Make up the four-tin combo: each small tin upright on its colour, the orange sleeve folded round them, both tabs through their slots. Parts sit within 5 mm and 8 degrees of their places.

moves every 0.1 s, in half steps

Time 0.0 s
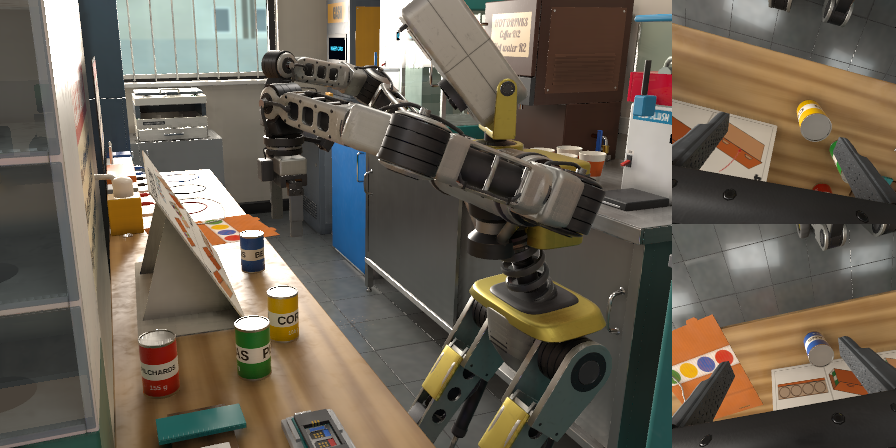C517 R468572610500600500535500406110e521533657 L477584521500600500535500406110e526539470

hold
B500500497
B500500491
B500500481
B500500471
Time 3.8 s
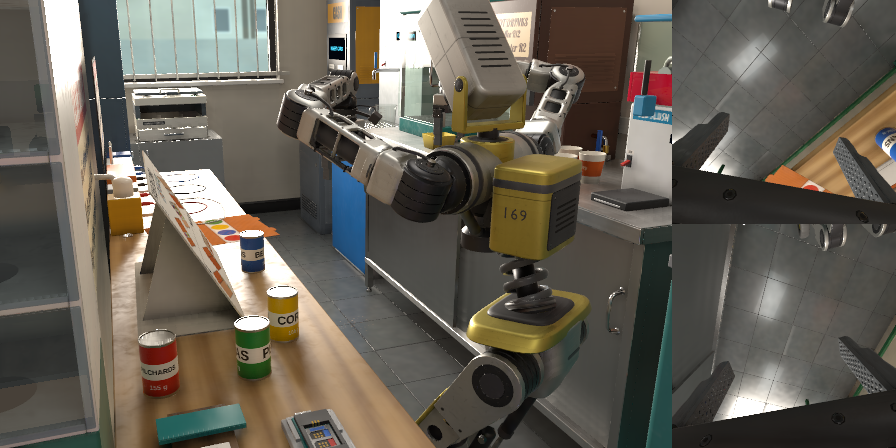C517 R577572683500600500435500424110e643533659 L504584633500600500435500424110e482539565

B534498446
R502500502 B539498437
B543497430
B546497426
B548497423
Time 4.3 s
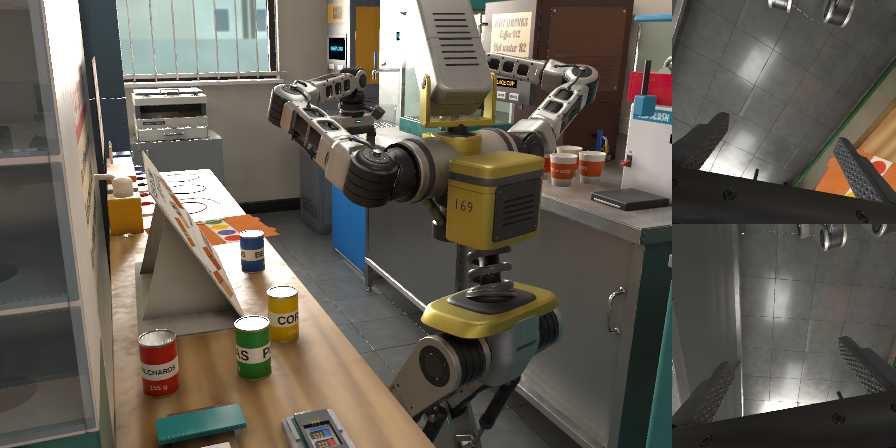C517 R594572696500600500419500442110e653533657 L510584665500600500419500442110e473539604

B549497422
B548497423
B545497427
L502498500 B541497433
B536497441
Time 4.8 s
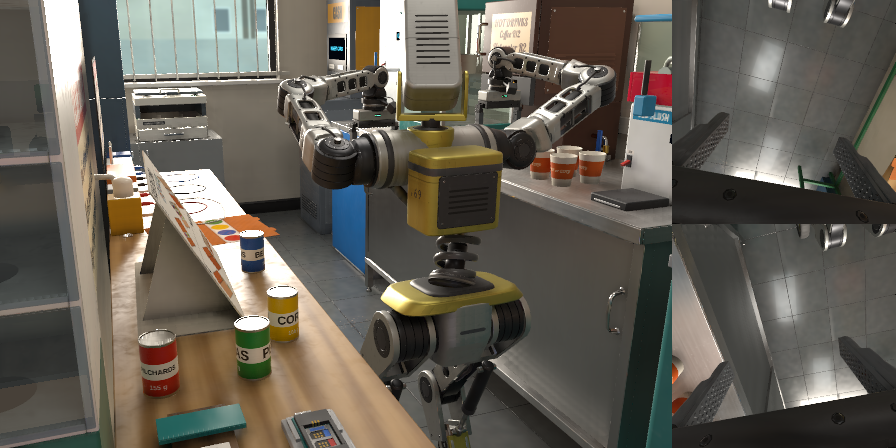C517 R616573705500600500406500467110e662533651 L527584698500600500406500466110e475539650

B531498450
L500500498 B525499460
R498500498 L498500498 B518500471
B509500484
R498498500 L498500498 B505500498
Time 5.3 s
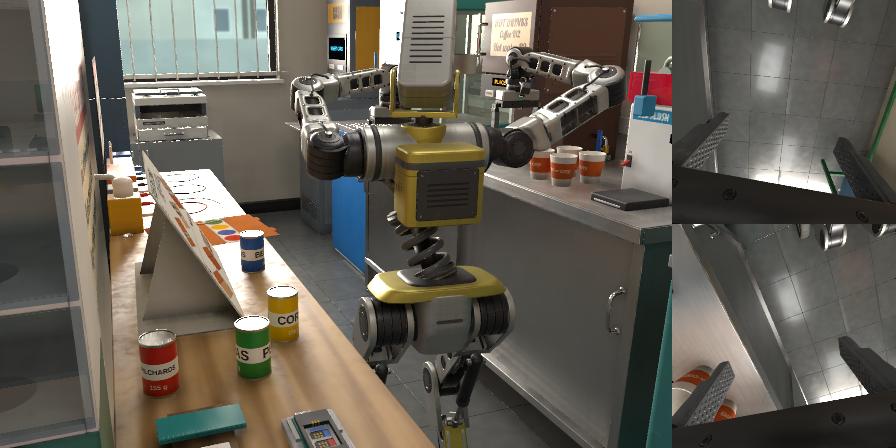C517 R628573707500600500402500480110e666533648 L539584713500600500402500479110e480539672

B510500513
B522501529
R497504505 L497502505 B535502543
R495502505 B545502555
L496500501 B553503564
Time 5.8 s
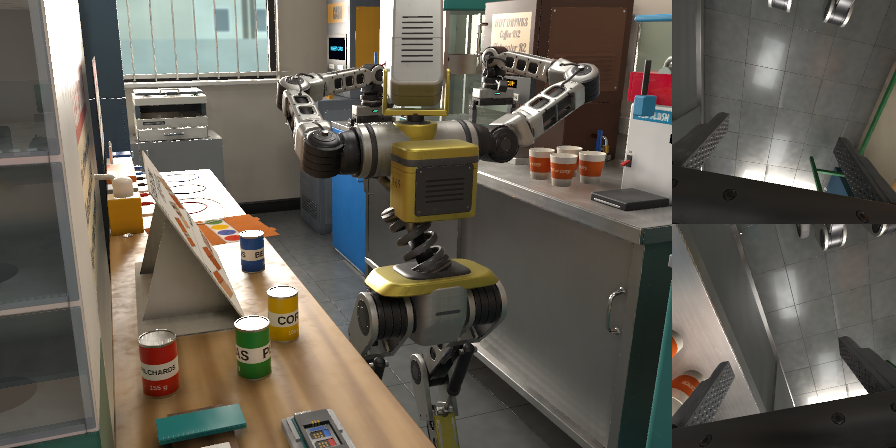C517 R611572729500600500405500468110e655533674 L522584723500600500405500468110e468539675

R498500502 B557503570
B558504572
B556504570
B551503564
B543502554
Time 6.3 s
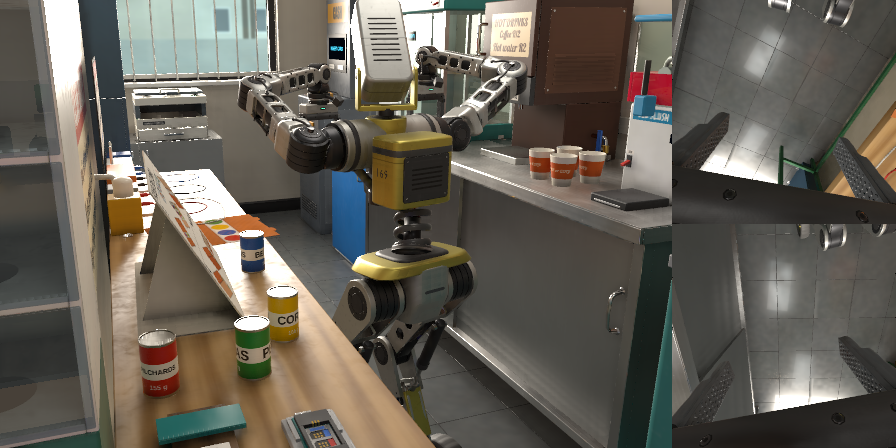C517 R566573769500600500417500445110e623532727 L482584740500600500417500445110e442539680

L502500500 B533502542
B522501528
B509500513
R506500497 L506498499 B501500506
B499500509
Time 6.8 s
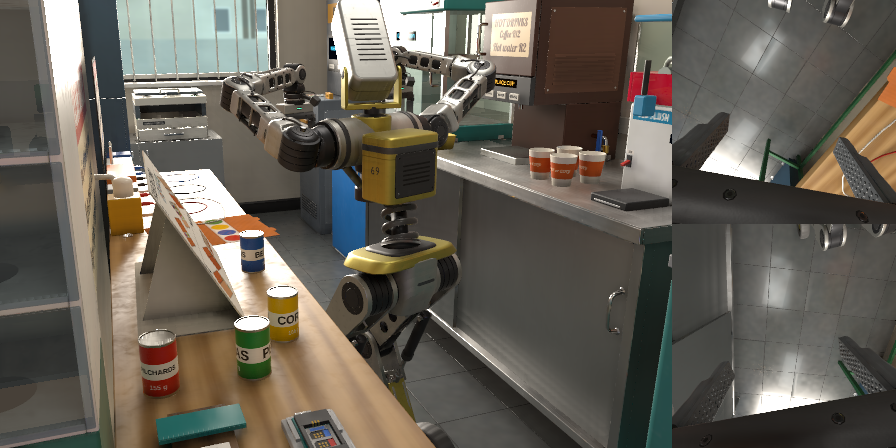C517 R548573779500600500422500437110e609533743 L467584743500600500422500437110e433540680

B500500519
R496500503 B500500528
L498500500 B500500537
L498500498 B500500544
R498500500 B501500551
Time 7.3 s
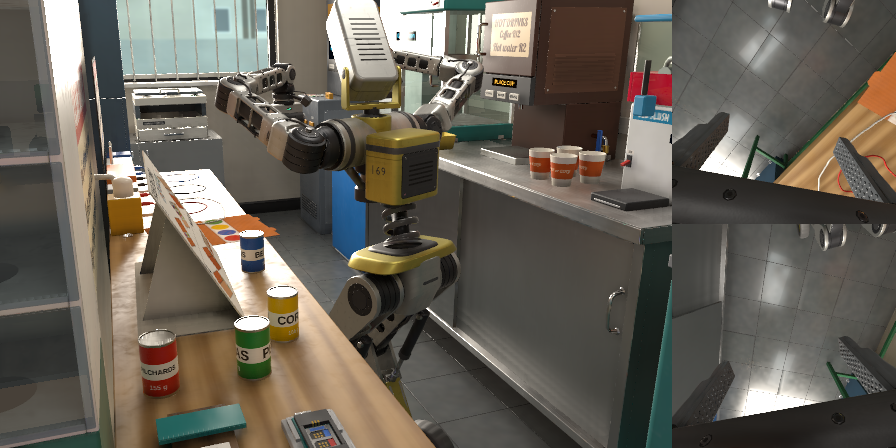C517 R534572780500600500430500429110e599533751 L458584735500600500430500429110e431539669

B501500558
B500500564
R500500498 B500500569
B500500573
B500500577
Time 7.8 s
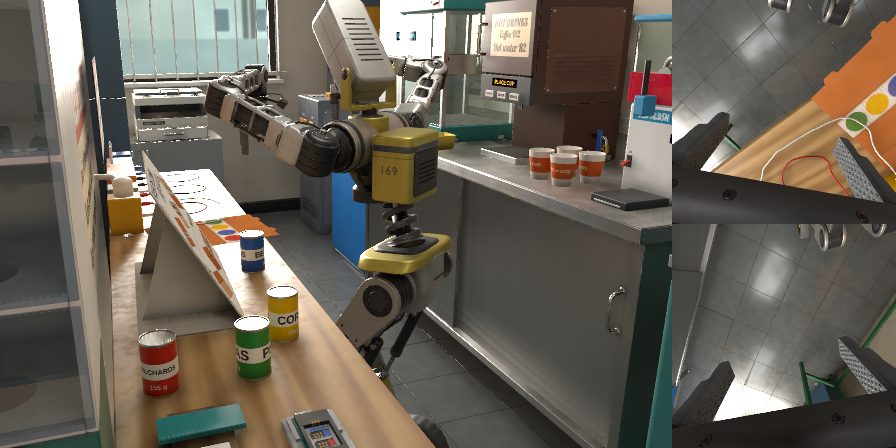C517 R502573778500600500449500414110e572532766 L439584716500600500449500414110e429540645

R498500500 L500500498 B500500580
B500500582
B500500584
B500500584
B500500583
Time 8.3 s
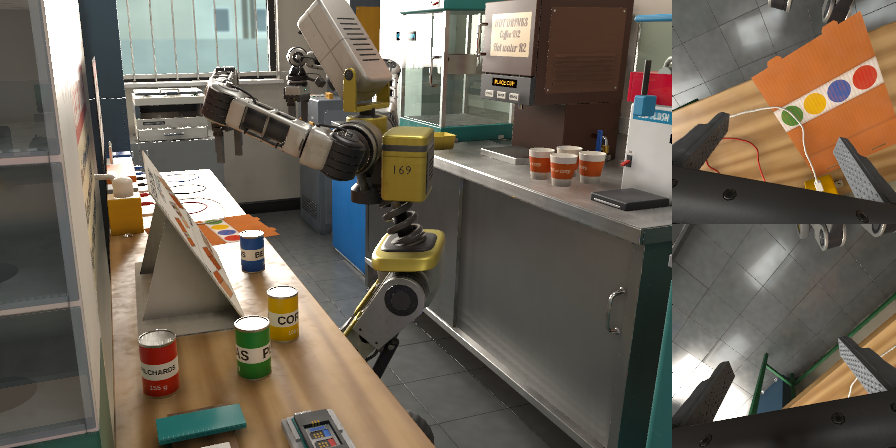C517 R465573764500600500477500403110e535532773 L423584685500600500477500403110e436540615

B500500581
B500500579
B500500576
B500500571
B500500566
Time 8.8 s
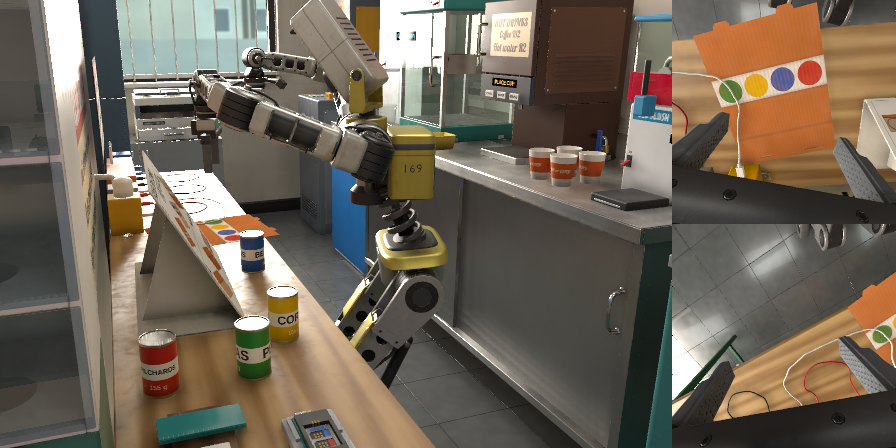C517 R435573741500600500506500400110e499532770 L418584654500600500506500400110e450540590

B500500561
R502500502 B500500555
L500500502 B500500548
B500500540
B500500532
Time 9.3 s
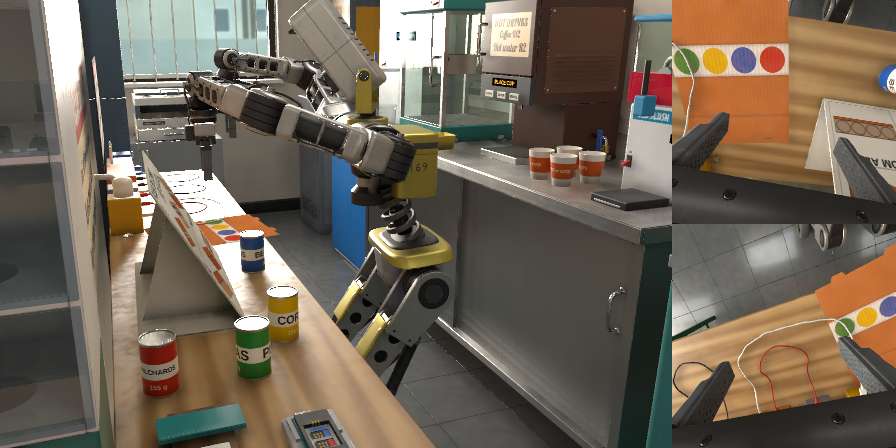C517 R419572721500600500525500403110e477532762 L419584632500600500526500403110e463540576

B500500524
R500500502 B500500516
L498500502 B500500508
R500500502
hold
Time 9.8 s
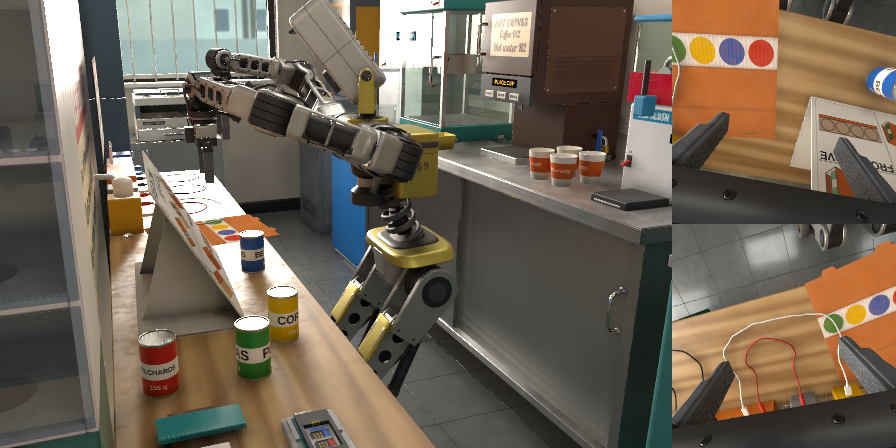C517 R416573716500600500531500405110e471533760 L420584627500600500531500405110e467540573

hold
hold
hold
R500500500498502500500
R500502502496506501500
R503502506494512499500
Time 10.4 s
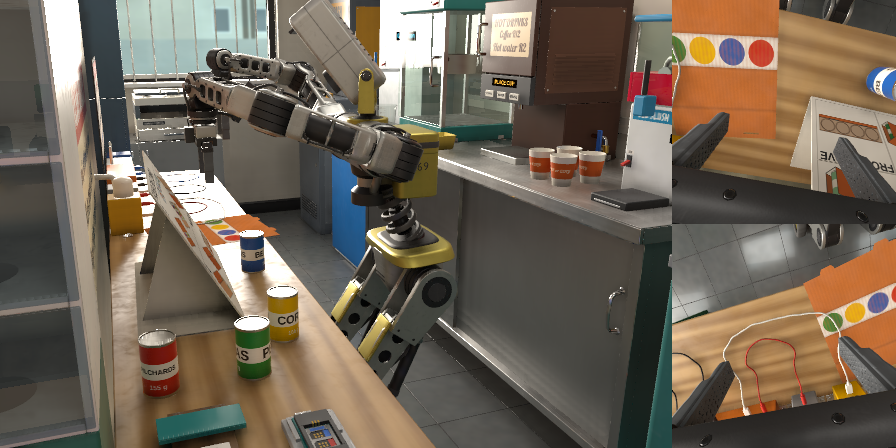C517 R416573716500600498528498404110e471534760 L420584627500600500531500405110e467540573

R503504506492516499500e510510510
R505506505487520498500
R505506505486524499500e513522516
R505508505483528497500
R504510501479532496500e515528518
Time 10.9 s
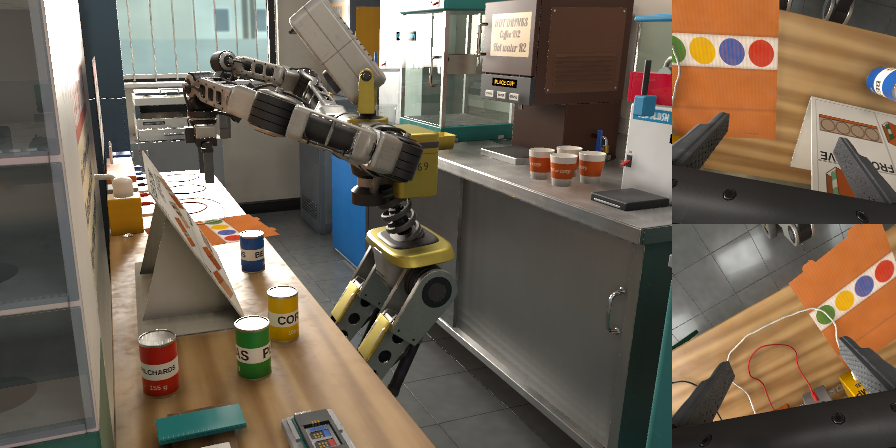C517 R417574717500599485506485401110e474539764 L420584627500600500531500405110e467540573

R506512499476534492500e514538520
R505514493474536490500e509544519
R503514485471536487500e507548517
R504514477471536485500e501552514
R503512471468536481500e496556511
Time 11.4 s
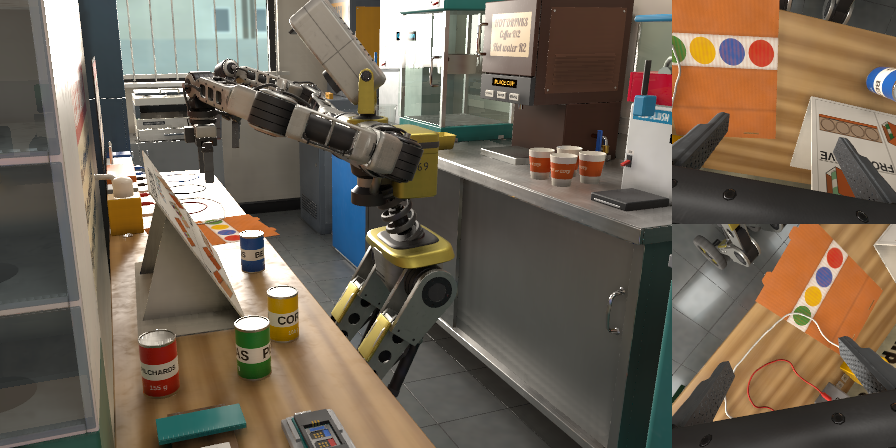C517 R418578714501592460471462412110e477551769 L420584627500600500531500405110e467540573

R501510461467534477500e491558508
R501506451467532473500e480556502
R502502441468528471500e473556497
R502500433472524468500e466558492
R496508434480524465500e461550485 Le500496500
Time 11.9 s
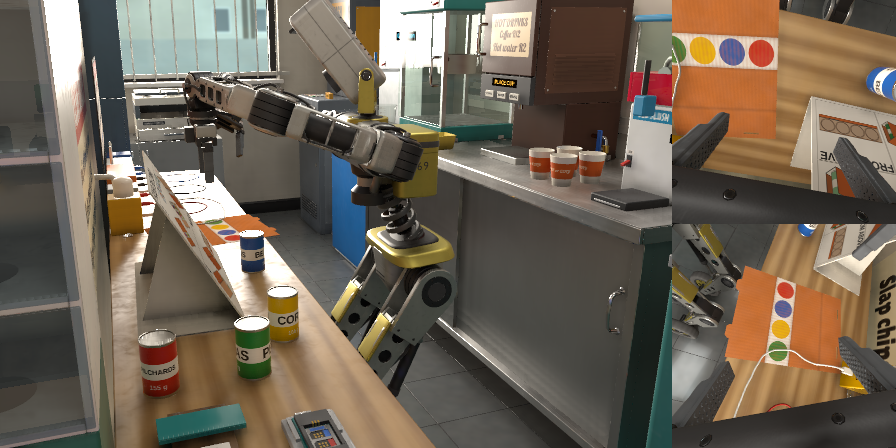C517 R419579699509575435438453437110e471567769 L420584627500600500531500405110e467539573

R488526443492524467500e460536483
R482542455505524471500e462528480
R480550457511524472500e462520478
R482552456514524475500e461510476
R484550454516522477500e461502476
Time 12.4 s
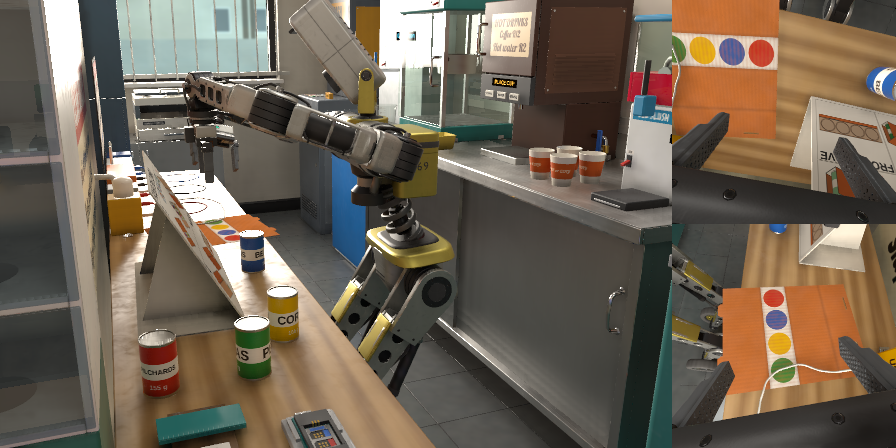C517 R414591686515576437416476452110e460574763 L420584627500600500531500405110e467539573

R486546456519522480500e463498476
R486542458522522484500e463496474
R489540459524520486500e463492472
R489538463524520488500e462486470
R490534469523520492500e466480471
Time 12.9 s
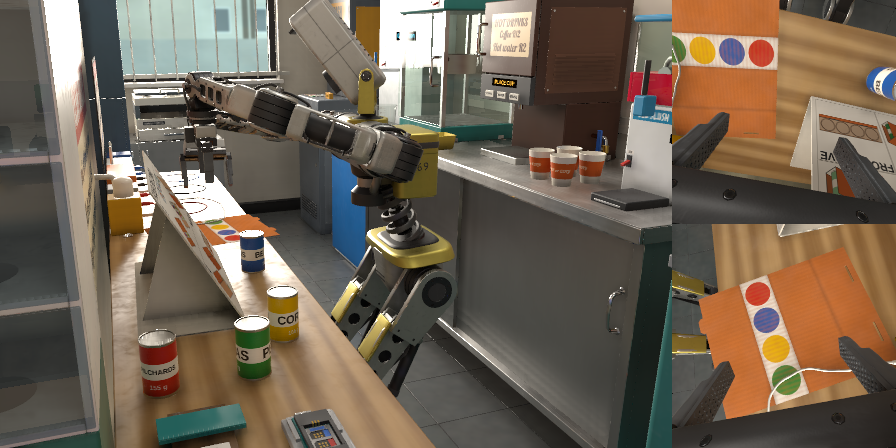C517 R411602675516586451406498467110e450572755 L420584627500600500531500405110e467539573

R489532473524520496500e471478475
R490528479524518498500e473476476
R487526486522518500500e477474476 Le500500500
R486522490521518502500e482472479
R487518494519518503500e484474480
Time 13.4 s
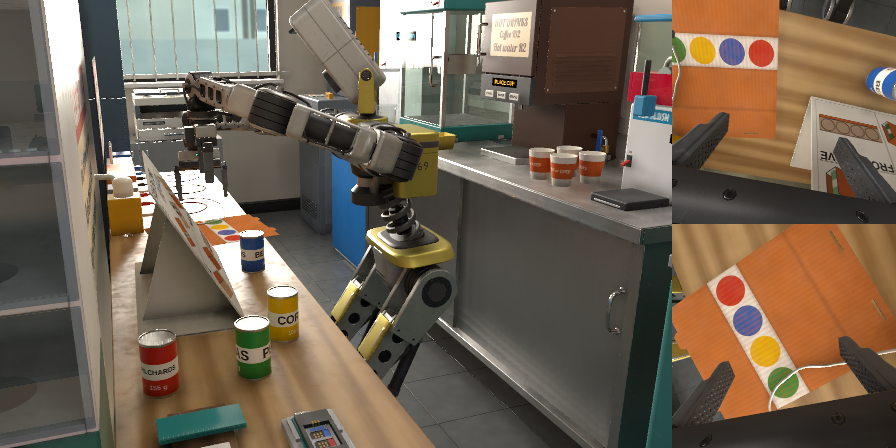C517 R408609671509594467401504484110e443565749 L420584627500600500531500405110e467539573

R487514498519516503500e487472482
R486512501517514505500e489474484
R488510502513512506500e491476485
R491508504511512506500e494482489
R491506504509510504500e494486489
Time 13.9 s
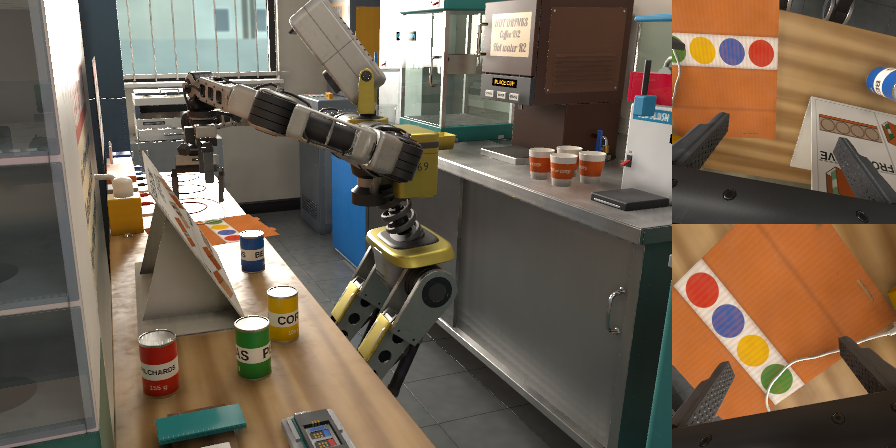C517 R404612671502598480400501497110e440559745 L420584627500600500531500405110e467539573

R492504503507506503500e497486492
R496502503504504501500e497494494
R498500502502502502500e500498500
hold
hold
hold
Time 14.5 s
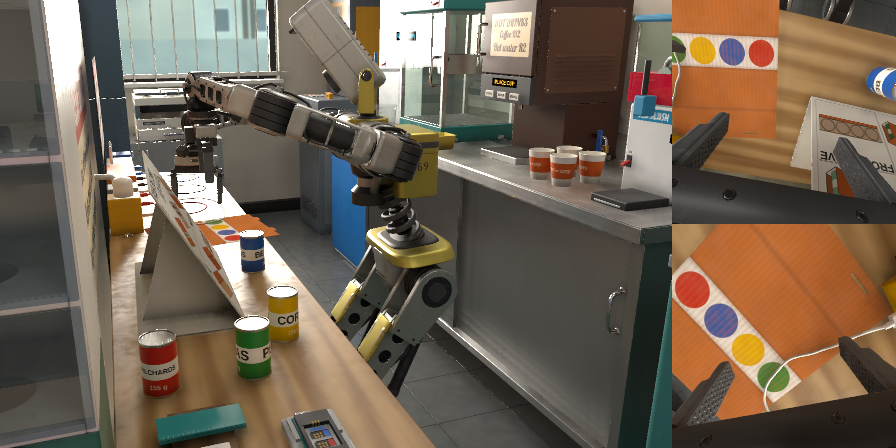C517 R403612672500598482400500499110e440557744 L420584627500600500531500405110e467539573

R503516485500500500480 L511504470498514498470
R507530472 L524508439495528497500
R508538464 L533510415493540495500
R508540464 L538512404491546494500
R507540470 L539512400489548494500
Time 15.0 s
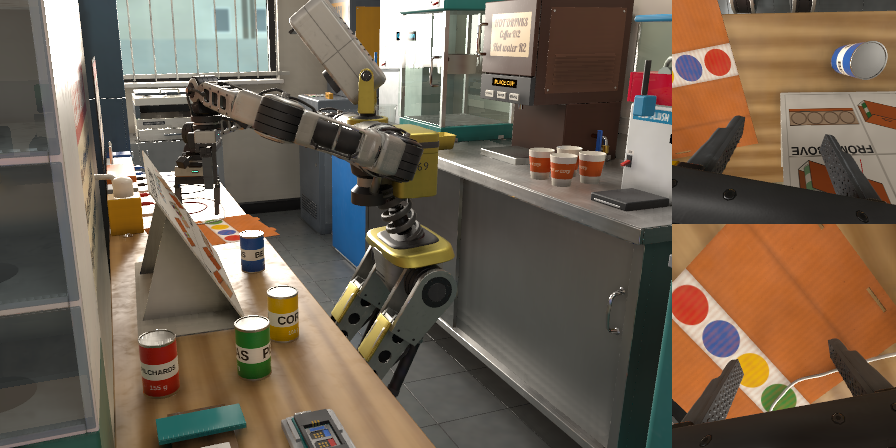C517 R405620665500598482400500499090e436559739 L427586611502600495504495400080e472542559

R506538477 L541514397491548494500e544512427
R503534485 L539514398491548494500e550508430
R503532493 L539512398489548494500e556498437
R500524498 L539512400489548494500e563492442
R500514500 L539512400490548492500e565502444
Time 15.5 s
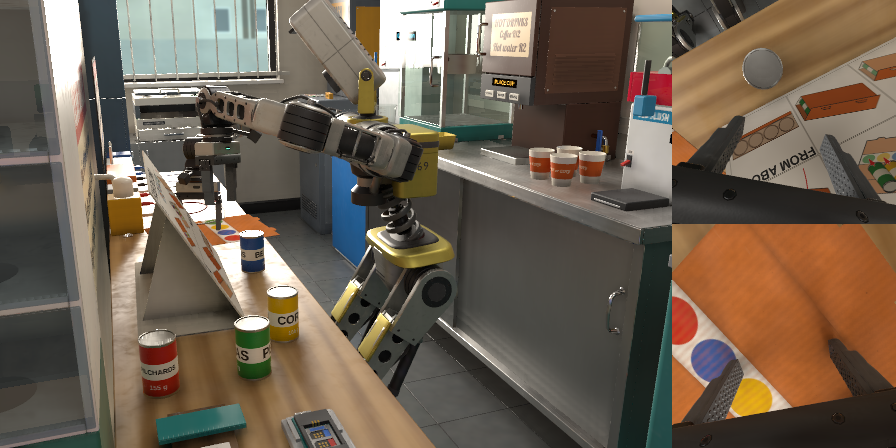C517 R406628662500598482400500499090e434562736 L437590583502599484460487409080e487543541

R501506496500502500500 L539512398490548492500e565514446
R504506491 L537512398489548494500e568520447
R507506484500504500500 L537512398489550494500e574522450
R510506478500506500500 L535514398491550494500e577524456
R510506476500506500500 L535512398491548494500e578526462
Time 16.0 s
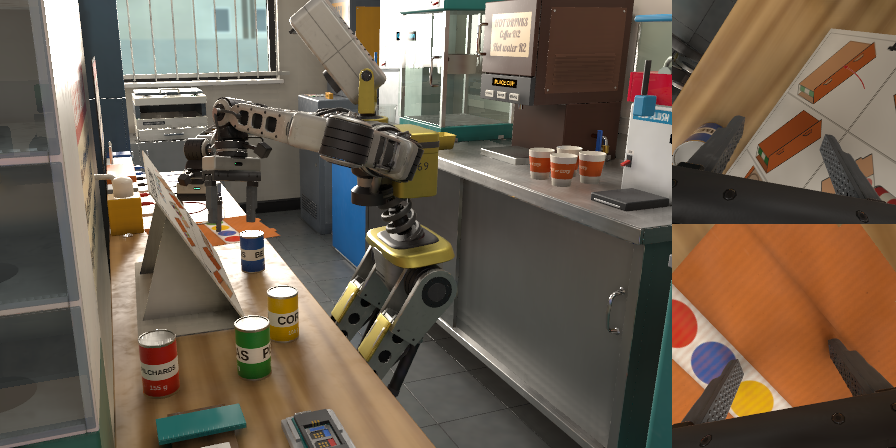C517 R407628659500598483400500502090e433562734 L447593556499597475424483438080e506548527

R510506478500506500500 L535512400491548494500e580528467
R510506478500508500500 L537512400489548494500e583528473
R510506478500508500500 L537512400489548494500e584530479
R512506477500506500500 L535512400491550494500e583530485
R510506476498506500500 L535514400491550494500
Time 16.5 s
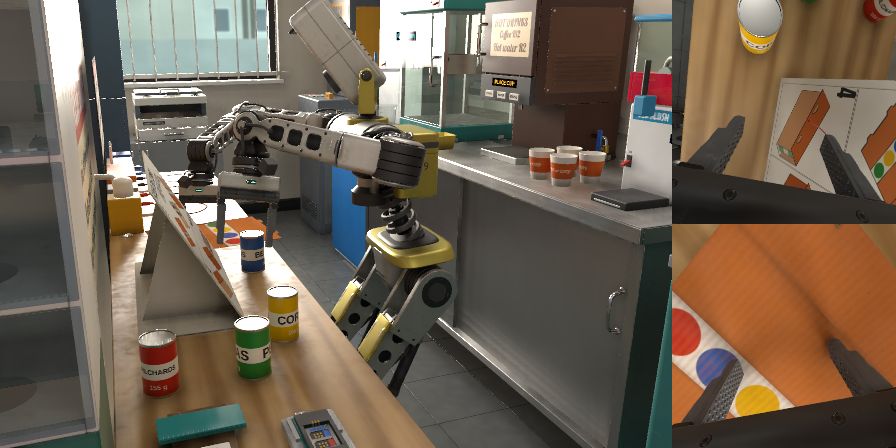C517 R409628653499599483400500508090e431562730 L457597529491595469404484479080e528556520

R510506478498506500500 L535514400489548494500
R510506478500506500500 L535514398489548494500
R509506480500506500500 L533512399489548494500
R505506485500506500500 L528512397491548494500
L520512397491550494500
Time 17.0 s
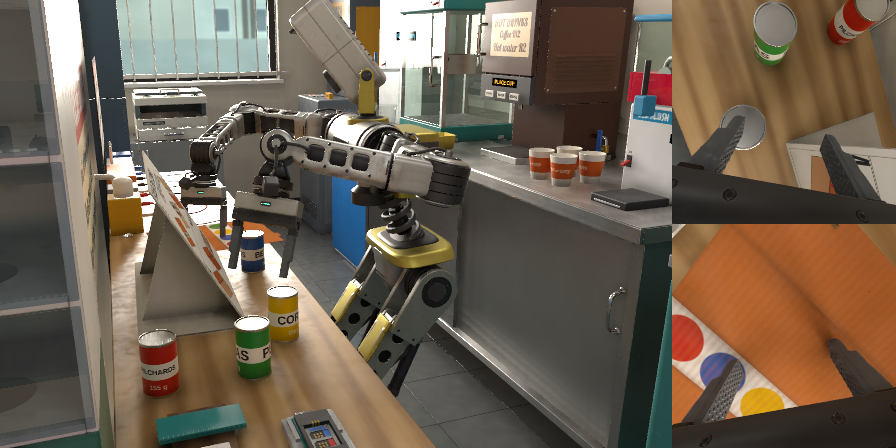C517 R412628648498599483401500513090e430562727 L466600502482593467403490524080e546564521

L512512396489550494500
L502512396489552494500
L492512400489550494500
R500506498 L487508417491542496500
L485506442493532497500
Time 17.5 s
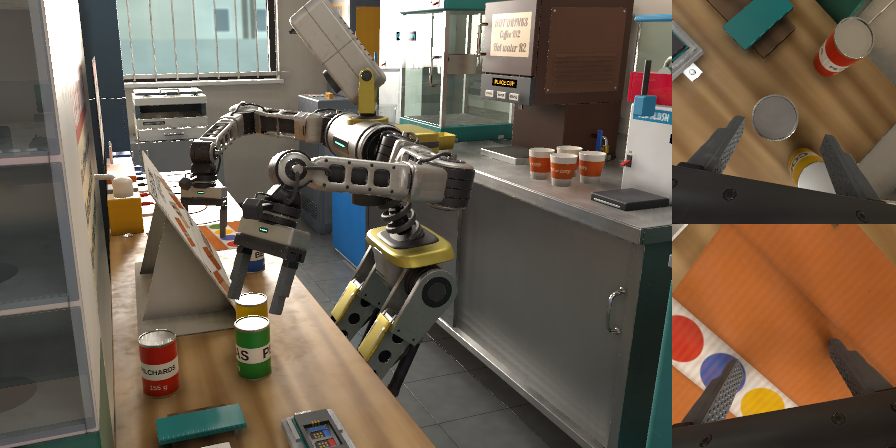C517 R412628648498599483401500513090e430561726 L467603475473591469423498563080e547565521

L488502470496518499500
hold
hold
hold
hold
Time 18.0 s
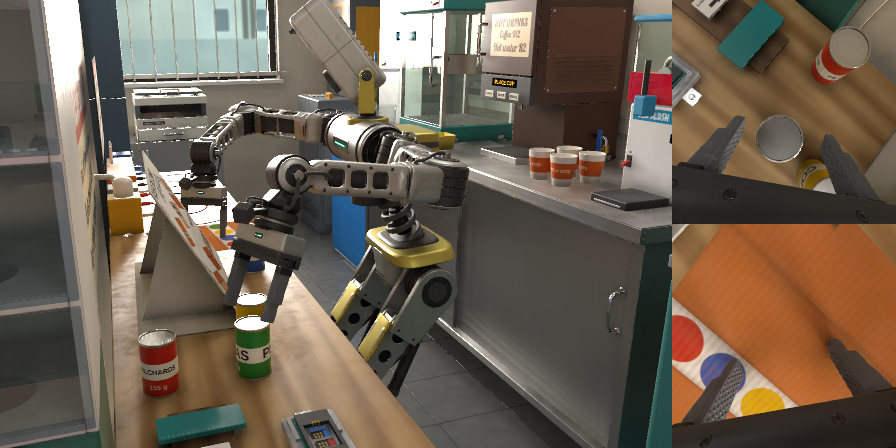C517 R412628648498599483401500514090e430561726 L465603472471591470428500569080e545564520

hold
L498502500
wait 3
R502506498498502500500 L498528498
R501506496498506500500 L500556498
R501506494500508500500 L502568498
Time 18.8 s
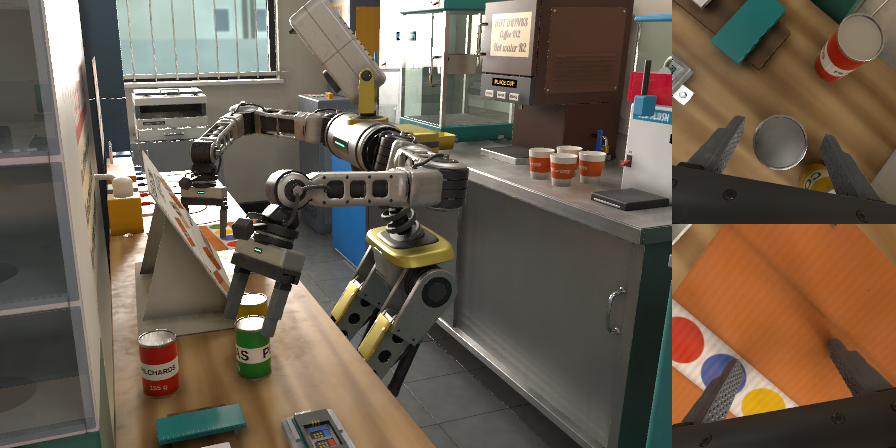C517 R412628648497598483401500516090e430562726 L465611472471591470428500569080e545565520

R503506491500510500500 L502558498500500500464
R503506491500512500500 L500534498
R503506491500512500500 L500512500
R501506492500510500500
R501502494500508500500
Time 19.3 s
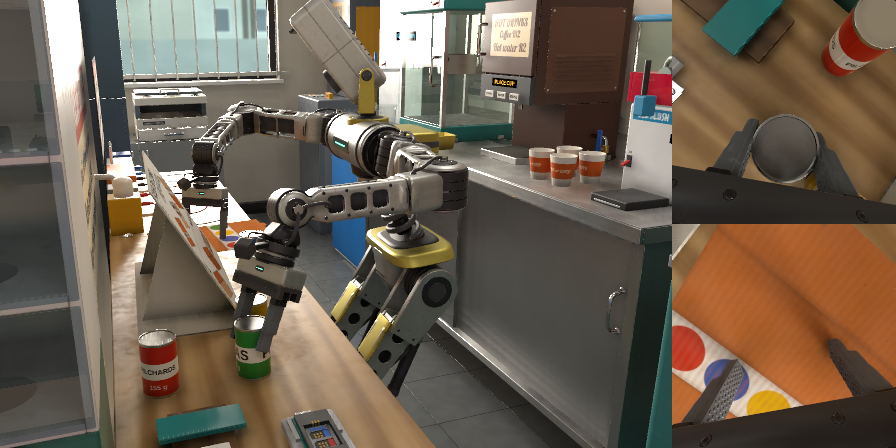C517 R412628646496599483403500524090e429561724 L465617471471591469428500569053e546566520

R499484496
R498458500500502500490e505474507
R494426511498502500500
R490412526500508500500 L500500500
R482424548502520500500 L500474500
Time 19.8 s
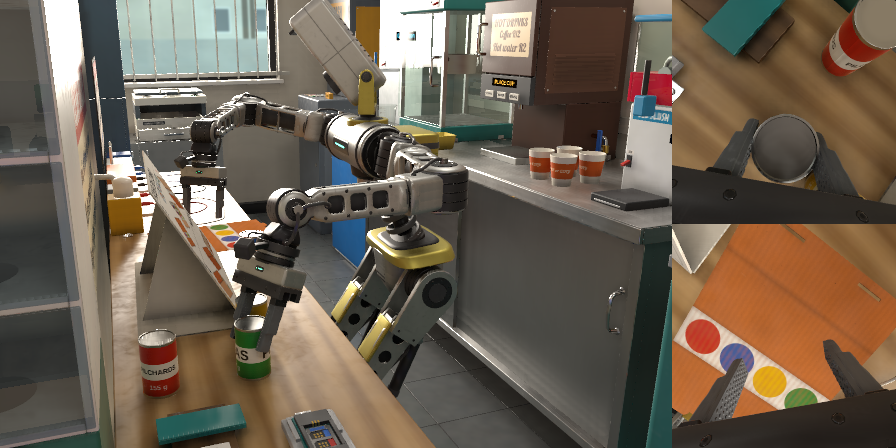C517 R411613649495599484404500530080e431555727 L465616471471591470428500569053e546567520

R476446567502532498500 L500442500
R470462583502536498500 L498412500e492484499
R469470589504538497500 L500402500e490480502
R468474591504538497500 L500406500e484478499
R468474593504538497500 L500422502
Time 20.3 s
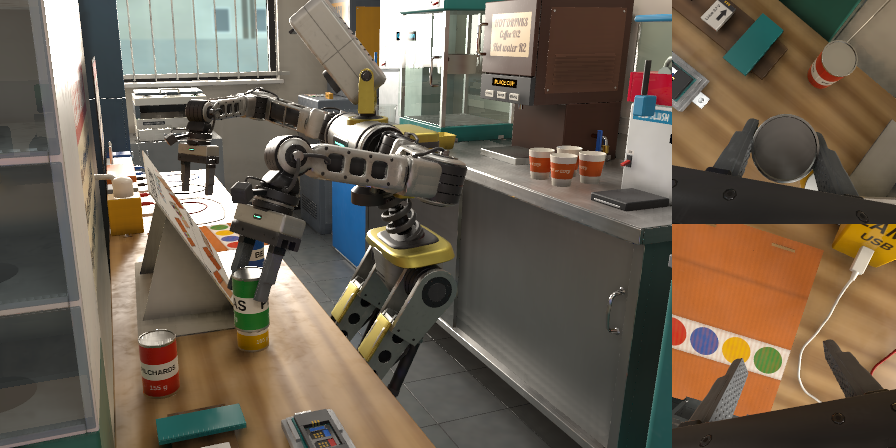C517 R403603672492599488420501560080e439552742 L465594471471591470428500569053e544563520

R468472593504538497500 L498454500
R468472593504540497500 L500484500
R468472591504538497500
R469472589504536499500
R475478576504532499500
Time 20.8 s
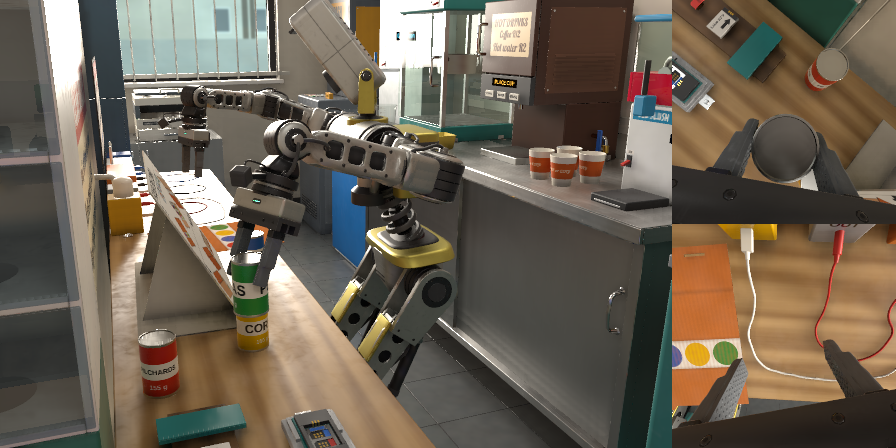C517 R395596696491599493445501584080e447554752 L465590471471591470428500569053e543561520

R480482558504524499500e514492512
R490490532502514500500
R496496511
hold
hold
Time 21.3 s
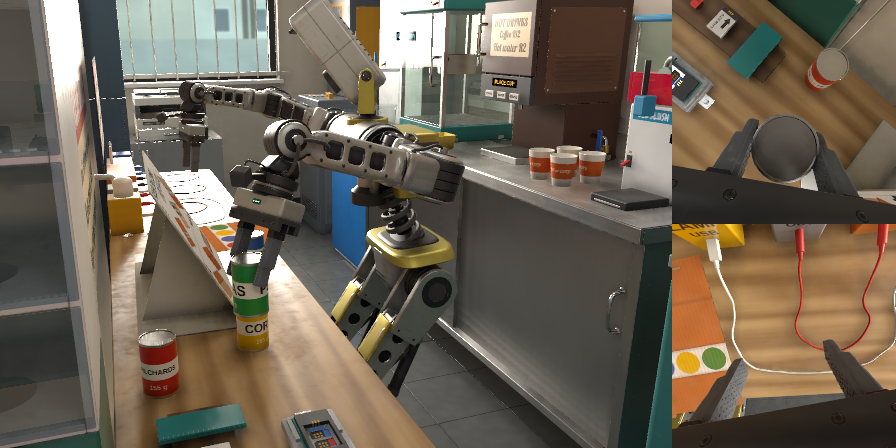C517 R393594702491599495453500588080e450553754 L465590471471591470428500569053e543562520

L492498532500504500500
L481498566500510500500
L474498594500516500500
L472500607500518500500
L471500613500518500500
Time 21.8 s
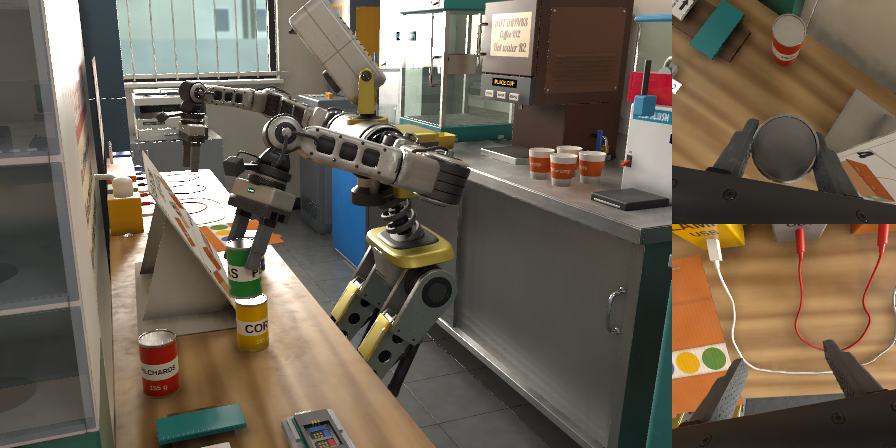C517 R393594702491599495453500588080e450553754 L460590492468591472436501577053e545563520

L471498613502518500500
L471498613502518500500
L471500613500518500500
L469500613500518500500e475484498
L469498613502518500500e467478498
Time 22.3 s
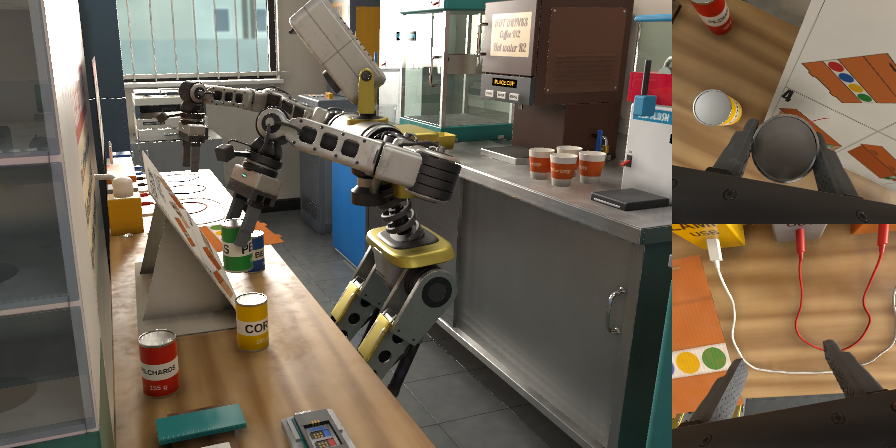C517 R393594702491599495453500588080e450553753 L452590522464591478450501586053e541561520

L471496611502518500500e459476499
L471498611500518500500
L471500613500518500500
L471500613502518500500
L471498613502520500500
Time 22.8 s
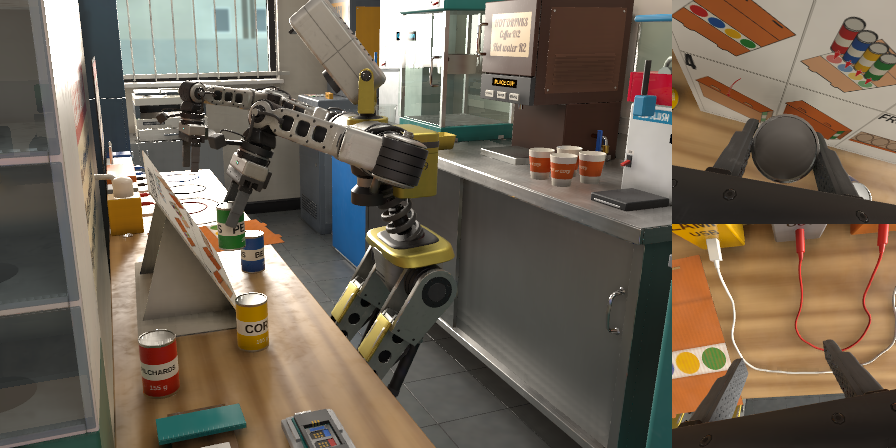C517 R393594702490599495453500588080e450553754 L444590552461591485465500594053e527555521

L471498613500520500500e426466517
L471500613500518502500e423466524
L473498610500518502500e422468530
L473498610500518500500e416470540
R500500500 L471498611500518500500e415472546
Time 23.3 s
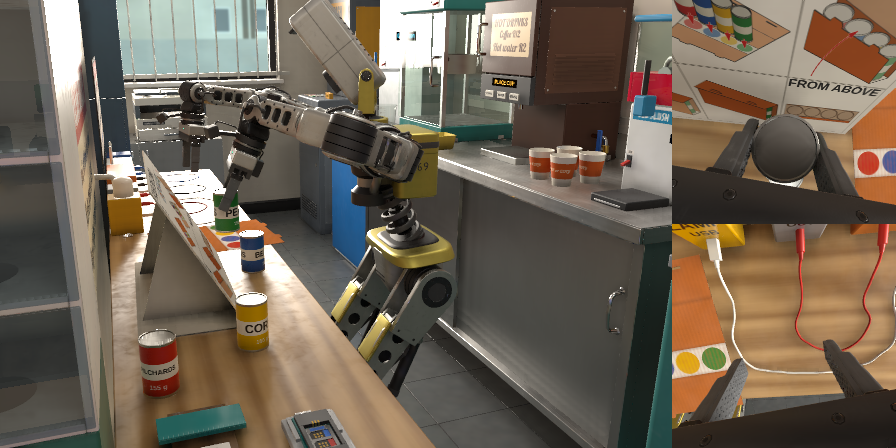C517 R393594702490599495453500588080e450553753 L437590582459591491481501598053e505546528

L471500613502518500500e416476554
L471504613502518500500e419480559
L473514610500518500500
L474524606500518502500
L474532606500518502500
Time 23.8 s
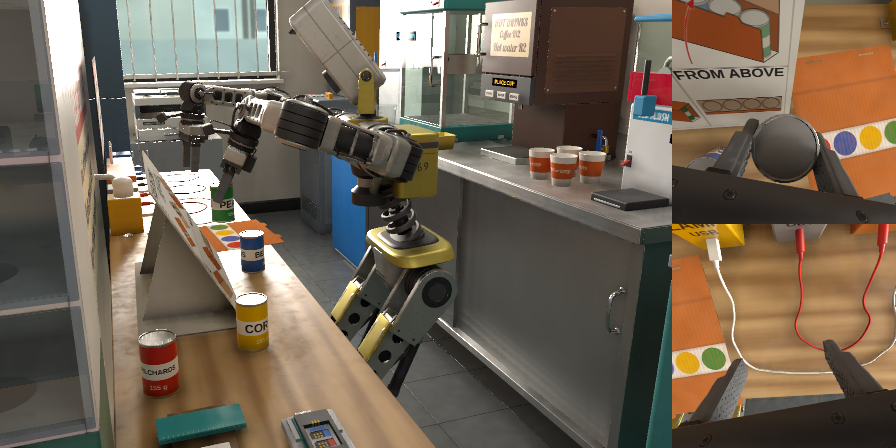C517 R393594702490599495453500588080e450553754 L430594612458591499498500600053e483542545

L474534606500518500500
L472536607500518500500e441510578
L472536605502518502500e447512581
L474534604502518502500
L476534604500518500500
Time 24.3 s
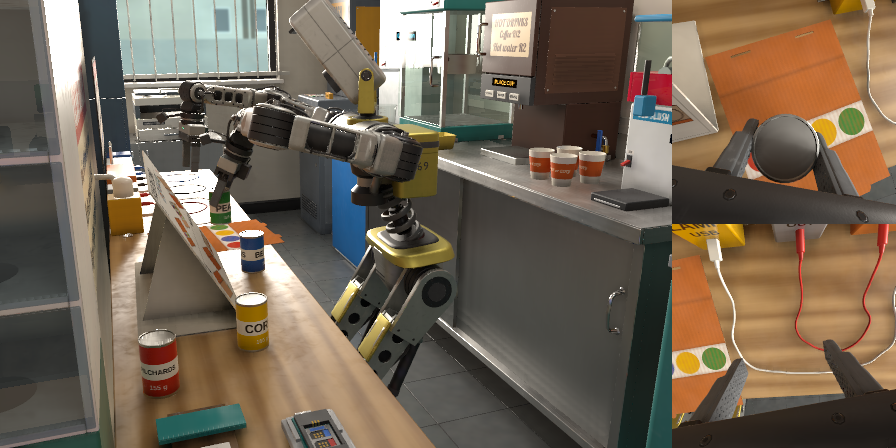C517 R393594702490599495453500588080e450553754 L423604641459591506514500599053e467546566

L474536602500518500500
L475534598500518502500
L476532594500518502500
L477530587500516502500
L481526573500512502500e492522567
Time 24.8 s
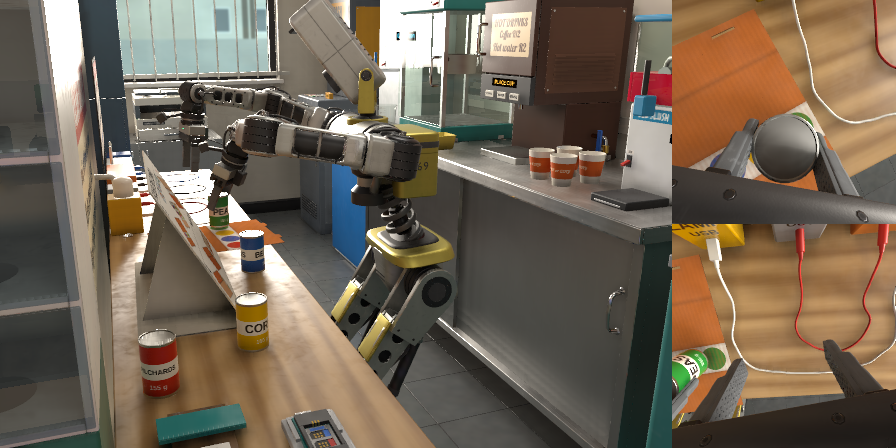C517 R393594702490599495453500588080e450553754 L417613666460591512529500596053e460554589

L485520553500508500500e497514551
L490514526500506500500e499508527
L495512507
L498508498
L500506500502500500521
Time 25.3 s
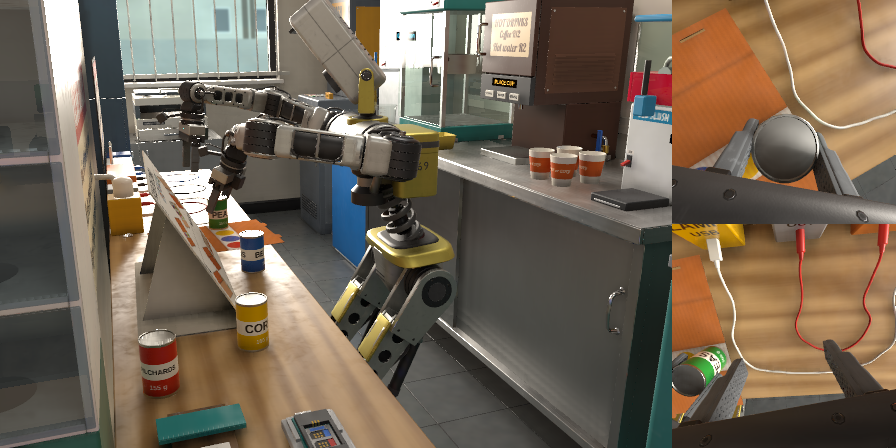C517 R393594702490599495453500588080e450553754 L415616672460591514532500595053e459556596

L500506500
L500506498500500500500
hold
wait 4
L500498500
hold
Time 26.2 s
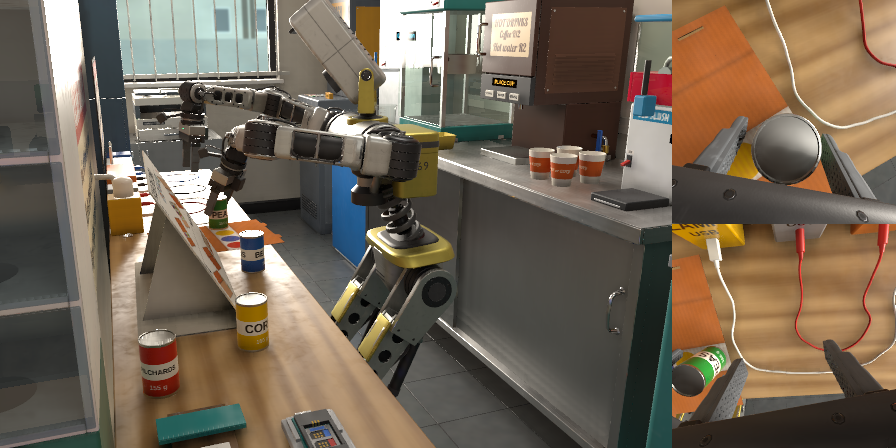C517 R393594702490599495453500588080e450553754 L415617671460591514532500595074e459557596

hold
hold
L506468499
L513434494500498500506
L518418476500496500500
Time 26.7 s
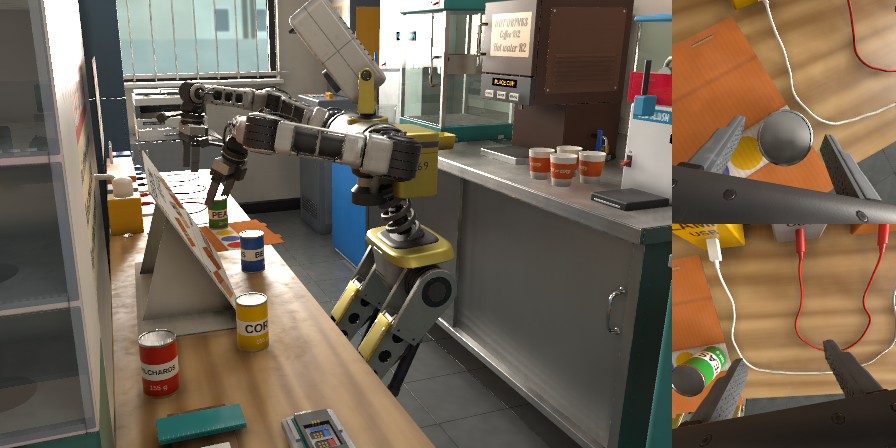C517 R393594702490599495453500588080e450553754 L417608670460591514532500595080e460553595

L523424457500494500500
L528450428500490500500e514462432
L532482405500484500500e519474413
L533500390500482498500e524486406
L533504388500482498500e530492405
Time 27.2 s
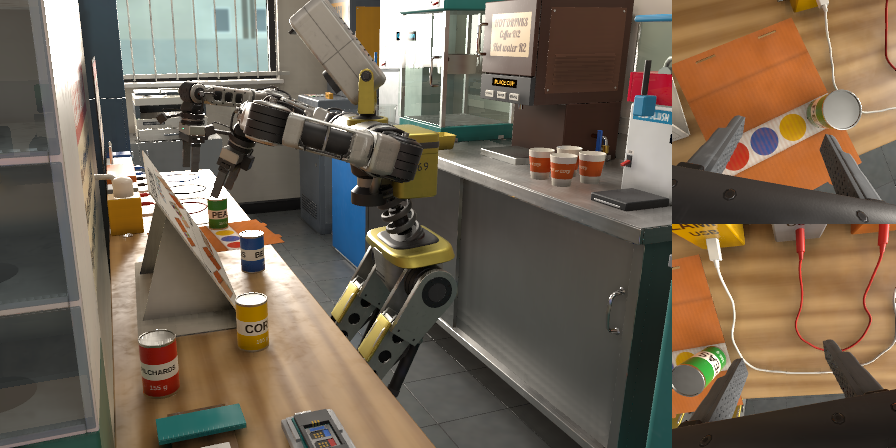C517 R393594702491599495453500588080e450553754 L425599648458591509520500598080e464545576

L531504391500480500500
L533506390498480500500
L533506388498482498500
L531506389500482498500
L531506389500480498500e562502418
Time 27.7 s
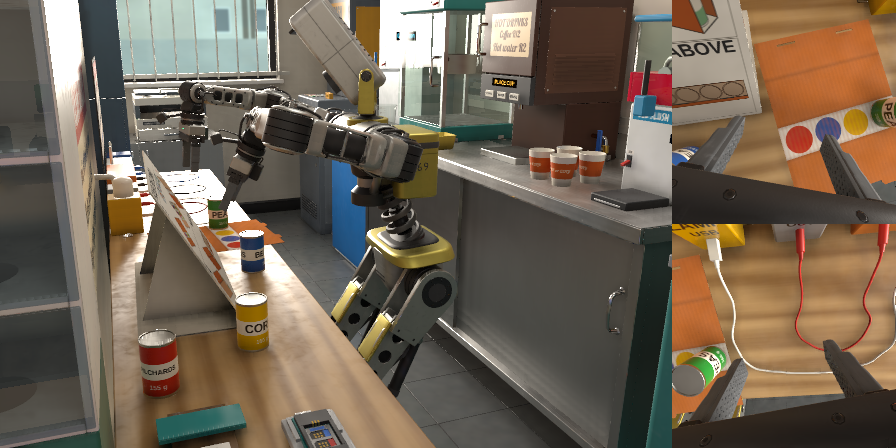C517 R393594702491599495453500588080e450553754 L433600619457590502503499600080e476545551

L533506390500480498500
L533504390500482498500
L533504388498482498500
L533504390498482500500
L534502392500482500500
